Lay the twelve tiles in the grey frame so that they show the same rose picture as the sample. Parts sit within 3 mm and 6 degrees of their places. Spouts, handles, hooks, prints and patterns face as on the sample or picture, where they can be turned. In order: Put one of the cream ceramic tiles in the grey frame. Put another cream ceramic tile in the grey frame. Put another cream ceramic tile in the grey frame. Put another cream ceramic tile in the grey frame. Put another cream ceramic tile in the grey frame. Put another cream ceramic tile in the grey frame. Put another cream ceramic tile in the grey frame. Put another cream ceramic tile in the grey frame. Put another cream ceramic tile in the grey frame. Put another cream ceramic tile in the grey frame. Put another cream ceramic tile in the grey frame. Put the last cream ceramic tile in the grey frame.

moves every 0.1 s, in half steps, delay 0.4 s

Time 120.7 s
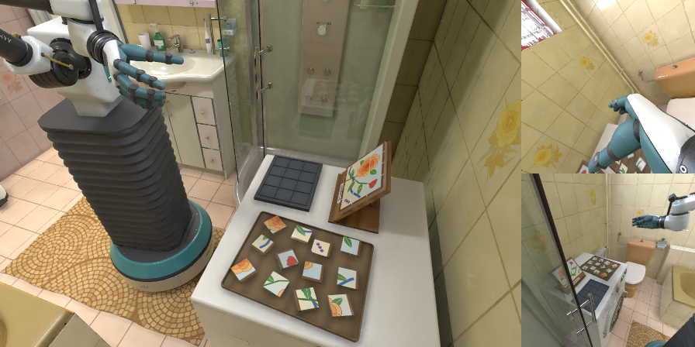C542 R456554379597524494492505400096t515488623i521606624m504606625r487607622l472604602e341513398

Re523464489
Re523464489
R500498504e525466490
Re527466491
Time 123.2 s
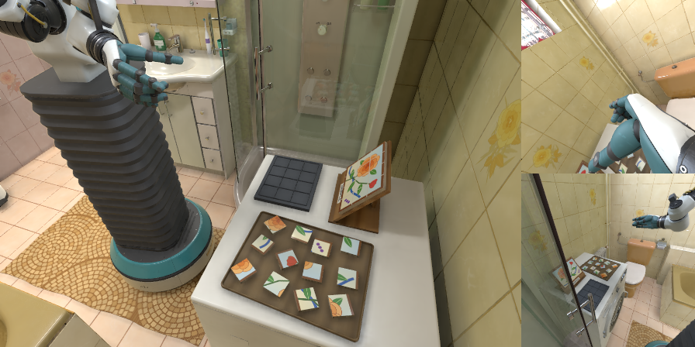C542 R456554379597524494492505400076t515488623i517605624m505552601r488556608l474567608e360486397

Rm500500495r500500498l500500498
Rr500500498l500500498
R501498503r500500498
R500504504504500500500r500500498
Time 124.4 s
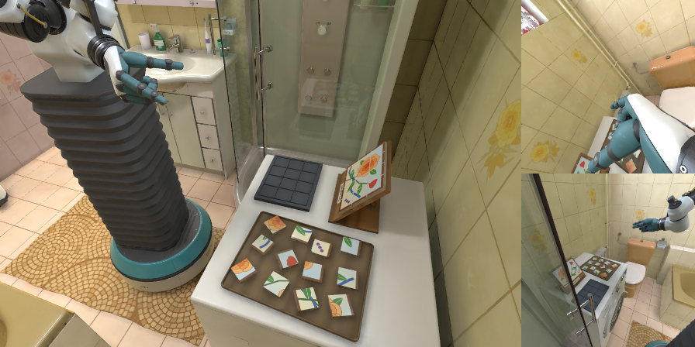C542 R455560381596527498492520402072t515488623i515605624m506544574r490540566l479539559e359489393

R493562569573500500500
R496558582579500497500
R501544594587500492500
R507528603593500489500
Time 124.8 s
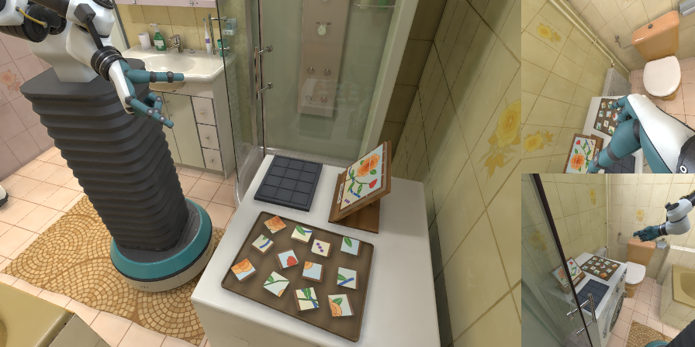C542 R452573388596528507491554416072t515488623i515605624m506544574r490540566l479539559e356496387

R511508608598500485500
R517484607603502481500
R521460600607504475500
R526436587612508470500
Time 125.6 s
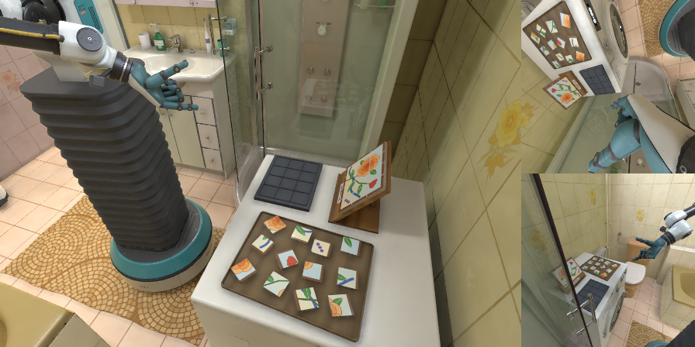C542 R454575422598489519506597525072t515488623i515605624m506544574r490540566l479539559e344526373

R511396436618528458500e484594507
R502410405618534458500e482608515
R493438378617538459500
R482468357616542461500
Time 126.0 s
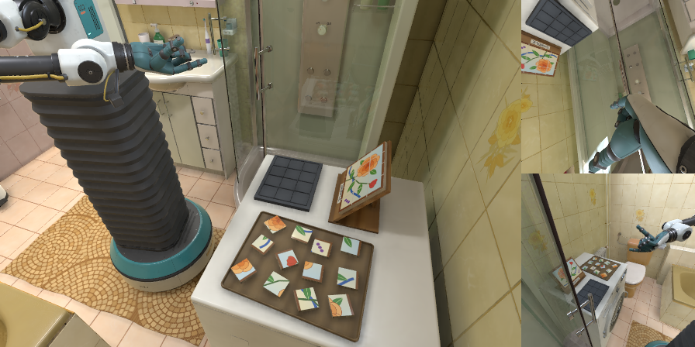C542 R458554423592463488530548583072t515488623i515605624m506544574r490540566l479539559e340546372

R471502346614546464500
R462538345610550469500
R454574354606552473500
R447608369602554479500
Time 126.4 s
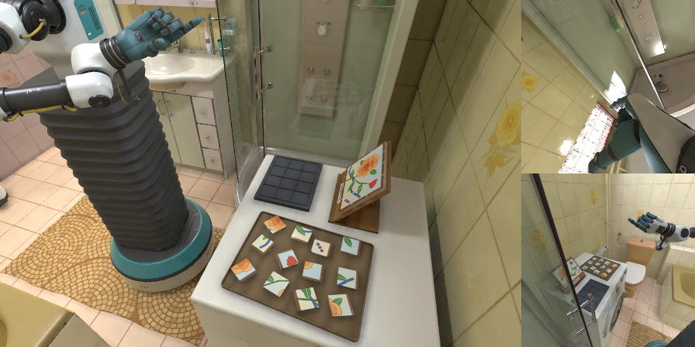C542 R457542399575471440553470580072t515488623i515605624m506544574r490540566l479539559e337567375

R442634389598554485500
R439652416595552491500
R439662446589550496500
R441668473584548500500
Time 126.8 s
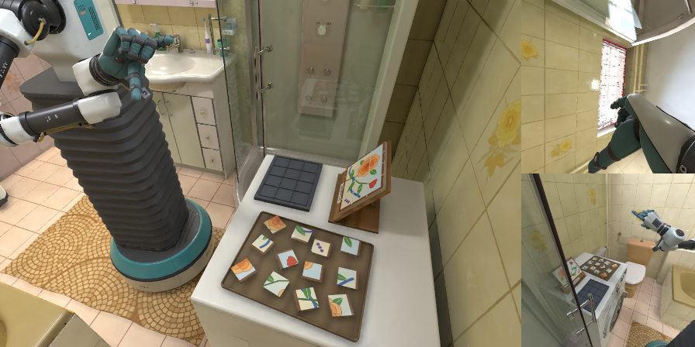C542 R448556369549515414560423521072t515488623i515605624m506544574r490540566l479539559e336586384

R444664499578544506500
R448654520572540509500
R449642537565536512500
R455628550560530513500
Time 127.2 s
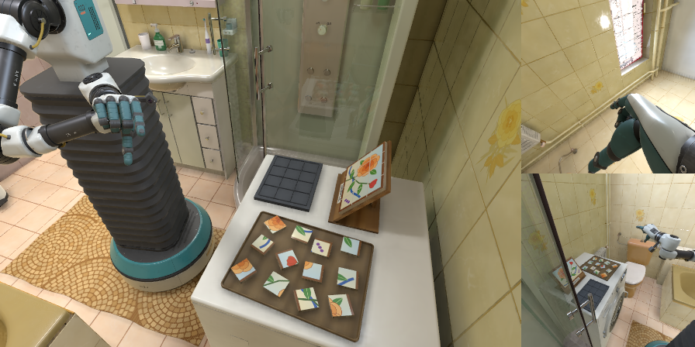C542 R435588357523563426554428455072t515488623i515605624m506544574r490540566l479539559e336600395

R461610556554526512500
R466594559548522513500
R472576558541518514500
R476562554535514512500
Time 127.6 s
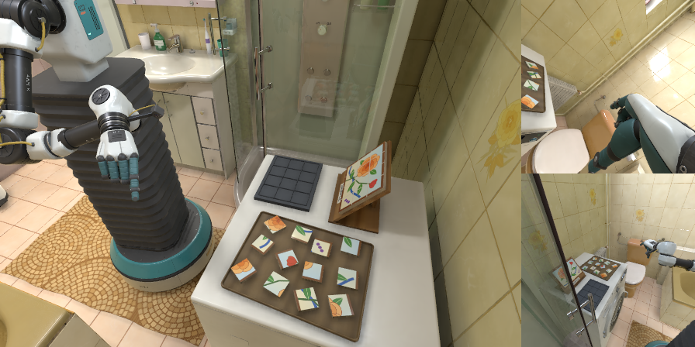C542 R425617363503590458542460418072t515488623i515605624m506544574r490540566l479539559e337610406

R482546545527512510500
R487534537521508508500
R491520525515506507500
R495510516
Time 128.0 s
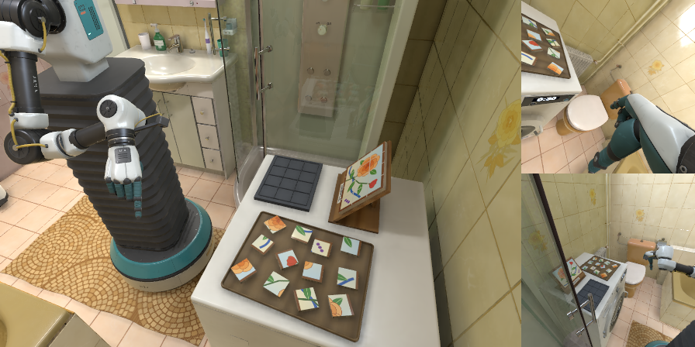C542 R418634375491598485533488406072t515488623i515605624m506544574r490540566l479539559e338615414

hold
hold
hold
hold
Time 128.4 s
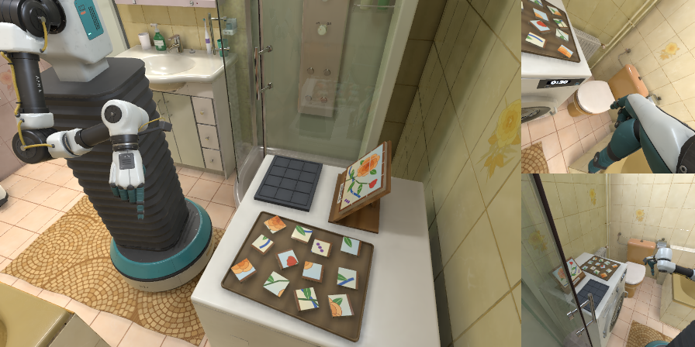C542 R416639381487599496529500404072t515488623i515605624m506544574r490540566l479539559e339617417

hold
R502494504
hold
hold
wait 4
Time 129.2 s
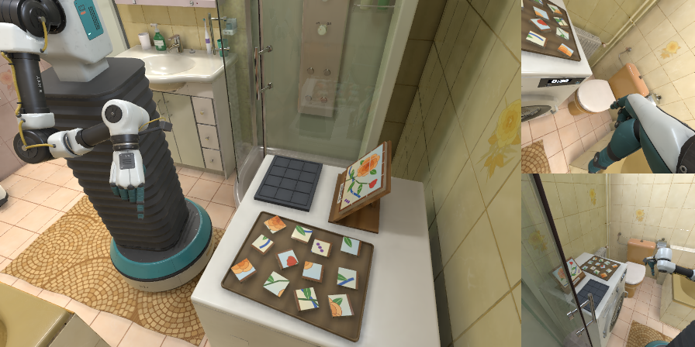C542 R416639381487599496529500404072t515488623i515605624m506544574r490540566l479539559e340617417

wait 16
B500499501
B501495506
B502488515
B503479526
B504471536
B506464544
B507459552
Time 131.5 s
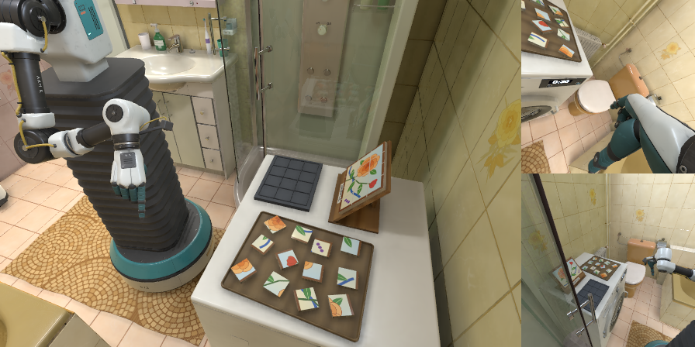C542 R418638381487599495531500405072t515488623i515605624m506544574r490540566l479539559e341617415

B508454558
B509451562
B510448565
B510446568
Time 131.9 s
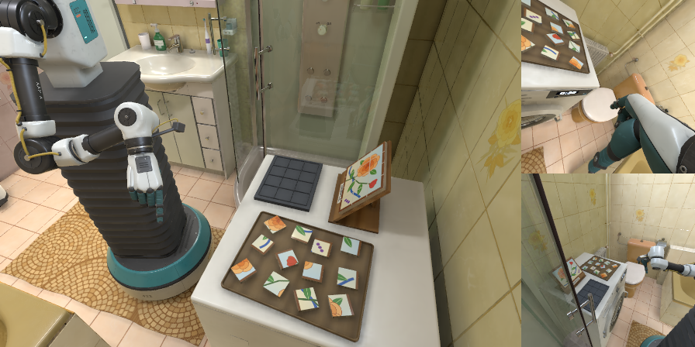C542 R433639375487599494542500409072t515488623i515605624m506544574r490540566l479539559e352617400

B510446568
B510448566
B510450563
B509454559
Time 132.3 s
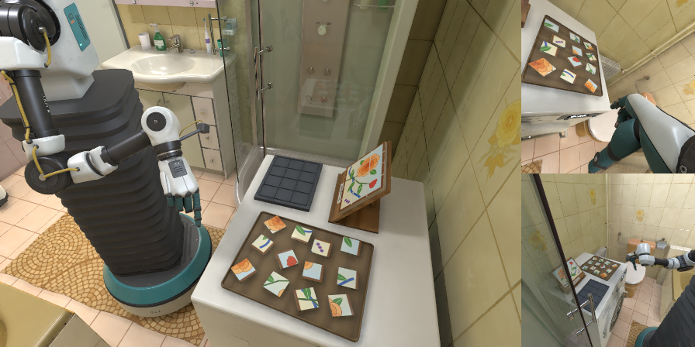C542 R456639372489599492558500419072t515488623i515605624m506544574r490540566l479539559e373617381

B507458553
B506464545
B505471536
B503478528
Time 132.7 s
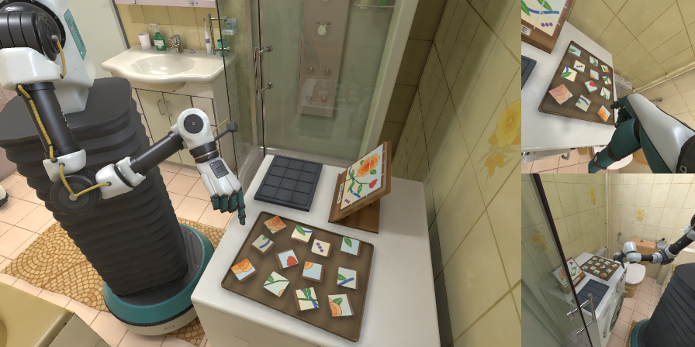C542 R480639372490599490572500431072t515488623i515605624m506544574r490540566l479539559e396617367

B502485519
hold
hold
hold
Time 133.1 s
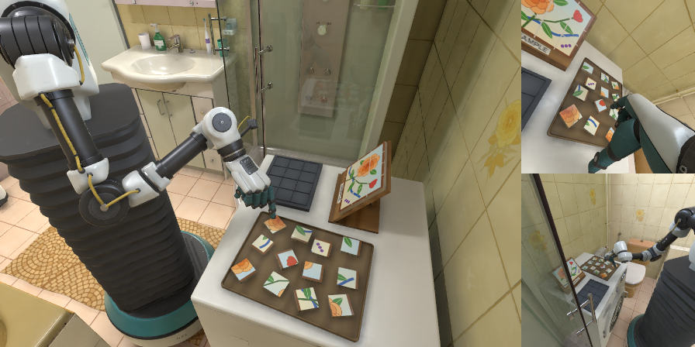C542 R494639375491599489580500440072t515488623i515605624m506544574r490540566l479539559e411617361

hold
hold
hold
hold
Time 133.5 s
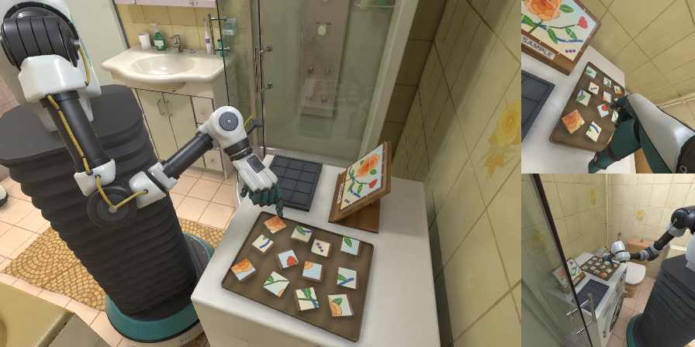C542 R496639376492599489581500441072t515488623i515605624m506544574r490540566l479539559e413617360

hold
hold
hold
hold
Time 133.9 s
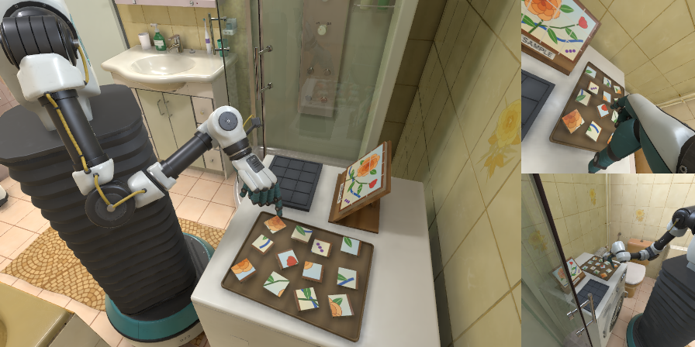C542 R496639376492599489581500441072t515488623i515605624m506544574r490540566l479539559e413617359

hold
hold
hold
R499498502
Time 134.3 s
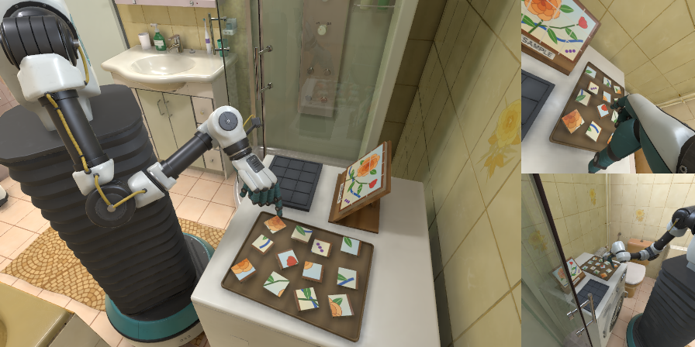C542 R496639376492599489581500441072t515488623i515605624m506544574r490540566l479539559e413617359

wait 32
R495496490497504489500t500509502i500485502
R486498473493508477500t500512502i500483502
R477516446490516466500t500512501i500485501
R469538425492524464500t500511500i500489500
R467558412496528476500t500509500i500496500
R470566411503526495500t500510500i500496500
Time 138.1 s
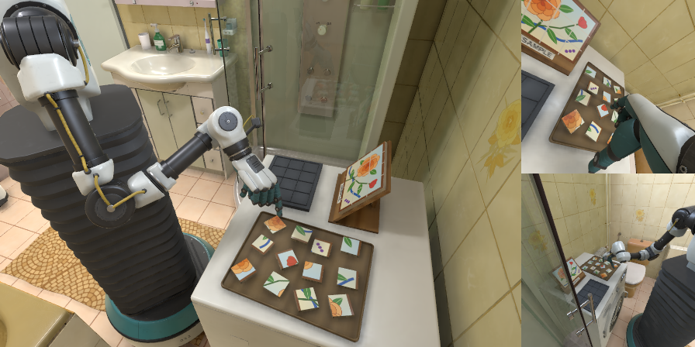C542 R496639375495599488580496440064t515492624i515597625m506544574r490540566l479539559e410616356

R478570414510526518500t500502500i500496500
R483572421515524533500t500512500i501485499m500500498r500500498l500500498
R490558444512518533500t500502500i500499500m501500500r500500499l500500501
R493542470509510524500m500500501l500500501
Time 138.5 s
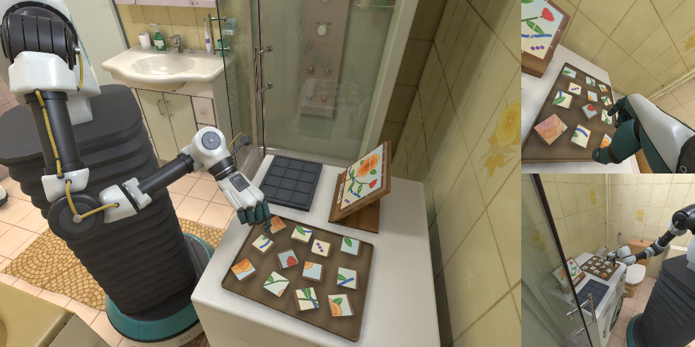C542 R491647360511598483567480429044t515506625i515584626m506544574r490540566l479539559e400608341

R498520492m500500501r500500501
hold
hold
hold
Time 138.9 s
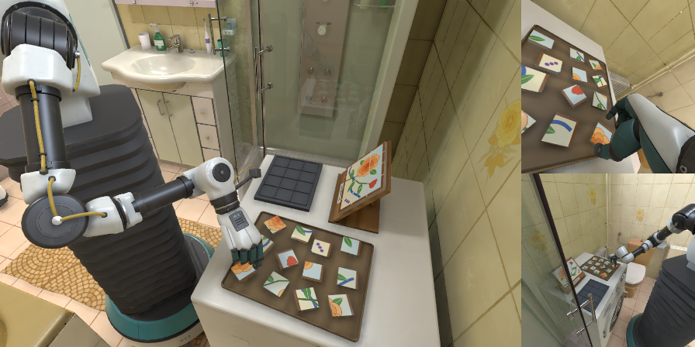C542 R487660346492599491559497419032t515514625i516577625m506544574r490540565l479539559e406600333

hold
R499508502
R496518502500502500500
R496522502
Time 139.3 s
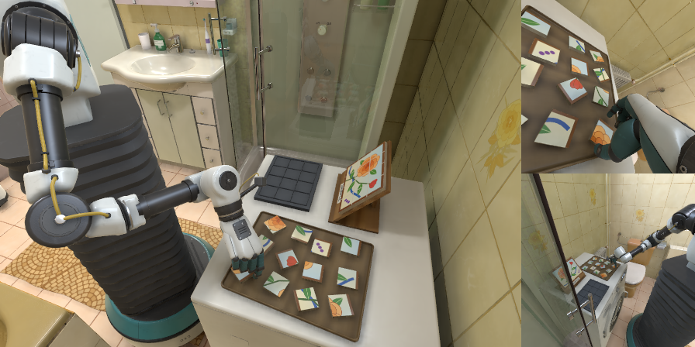C542 R487662346489599492558500419037t515511625i515582626m506544574r490540566l478539560e406600333

R498516503
hold
R501502503
hold
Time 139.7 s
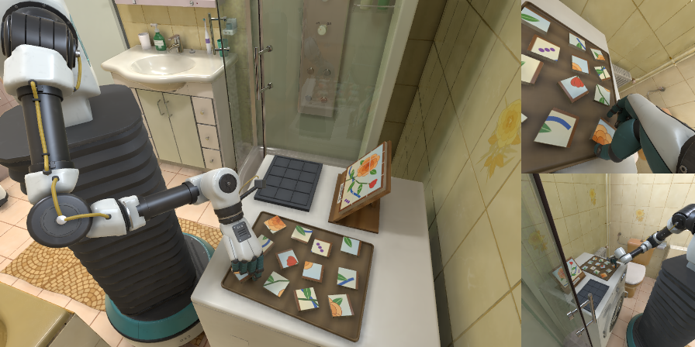C542 R486665346489599492558500418037t515511625i515582626m506544574r490540566l478539560e405603335

hold
Rt500500499
Rt500513500i500488500
R499500502
Ri500488500
R499500502499500502500t501501499i501497499
